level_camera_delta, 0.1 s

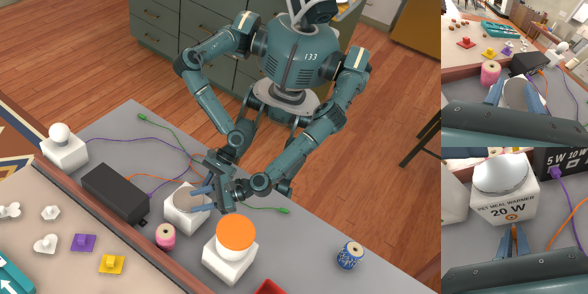R 70 1051 763, -42 71 -57, -81 0 59, 11. L 32 957 654, -91 41 -7, -16 -17 97, 43. Base. Camera 1097, 8 73 68, 99 -12 0

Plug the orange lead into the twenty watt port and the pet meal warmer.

R498501495500501499490 L499512500500500500500 B500500500
